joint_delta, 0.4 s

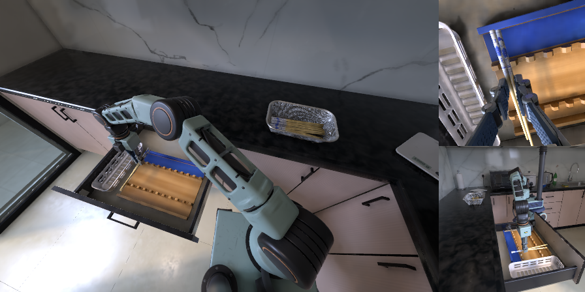R joints -52 67 27 53 -21 66 81, 302 596 710, -10 1 -99, -14 -99 1, 13. Torso joints 223. Base. Camera -8 146 1349, 58 8 -81, 14 -99 0

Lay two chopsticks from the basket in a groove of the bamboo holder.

R491519496483499492501487 B500500500
